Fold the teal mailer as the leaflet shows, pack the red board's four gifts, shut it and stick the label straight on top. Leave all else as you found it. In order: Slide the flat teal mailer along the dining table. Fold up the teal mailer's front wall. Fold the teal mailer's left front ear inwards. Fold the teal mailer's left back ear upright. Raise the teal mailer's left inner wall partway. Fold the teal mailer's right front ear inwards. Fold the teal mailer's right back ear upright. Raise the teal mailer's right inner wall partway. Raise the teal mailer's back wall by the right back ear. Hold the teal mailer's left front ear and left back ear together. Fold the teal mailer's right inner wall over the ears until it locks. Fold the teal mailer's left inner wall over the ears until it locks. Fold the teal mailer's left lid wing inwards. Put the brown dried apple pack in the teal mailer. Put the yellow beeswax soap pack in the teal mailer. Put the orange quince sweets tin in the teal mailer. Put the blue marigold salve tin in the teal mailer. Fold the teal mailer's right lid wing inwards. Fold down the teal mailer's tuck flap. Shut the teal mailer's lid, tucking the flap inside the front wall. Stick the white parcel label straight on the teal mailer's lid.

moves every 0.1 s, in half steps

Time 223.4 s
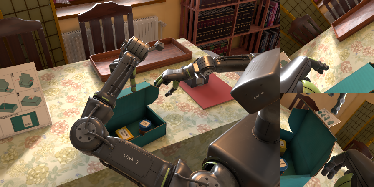C536 R518665478459591505410458512028t515526624i523568625m506569626r490540566l479539560e635636482 L480632452495600507554509416094t514508624i524398626m506399625r490460566l478460559e462620369

hold
hold
R500498497
L500502497
R499498496 L505528490
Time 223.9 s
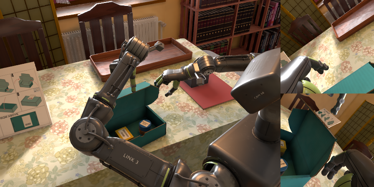C536 R518664478459591505410458512028t515526624i523568625m506569626r490540566l479539560e635636481 L480632452495600507554509416094t514508624i524398626m506399625r490460566l478460559e462620368

R498500494 L510562484
R496500493 L508578485e483540480
R496500493 L505580490e487538485
R498498494 L503566495e489534488
